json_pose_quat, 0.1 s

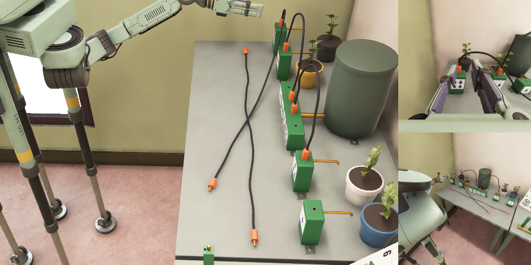R 648 542 170, 98 17 -14, 18 -98 13, 30. Base. Camera 939 -894 905, -25 70 -67, 95 33 -1
{"arm": {"position": [0.648, 0.542, 0.170], "rotation": [0.013, -0.745, -0.111, -0.657], "gripper": 0.030}, "base": [0.000, 0.000, 0.000]}

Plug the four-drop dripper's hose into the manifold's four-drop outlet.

{"arm": {"position": [0.636, 0.487, 0.174], "rotation": [-0.019, -0.767, -0.159, -0.622]}}
